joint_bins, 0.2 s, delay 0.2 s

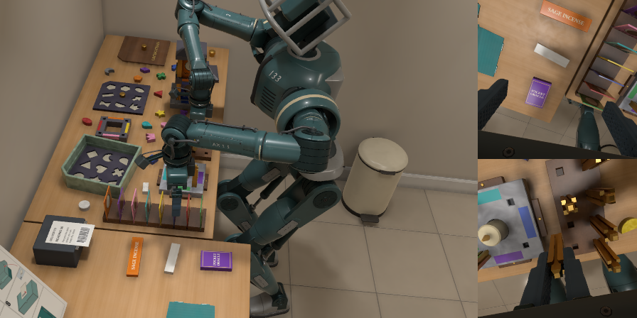R joints 103 17 -106 117 -84 74 108, 328 -12 129, 0 0 -100, -18 -98 0, 15. L joints -29 121 30 100 116 -83 24, 426 385 258, 0 0 -100, 0 -100 0, 110. Torso joints 340. Base. Camera 509 1291 1223, -19 -72 -67, -98 15 12

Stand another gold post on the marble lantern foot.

125 115 129 116 128 128 130 0 128 128 128 128 128 128 128 255 128 128 128 128
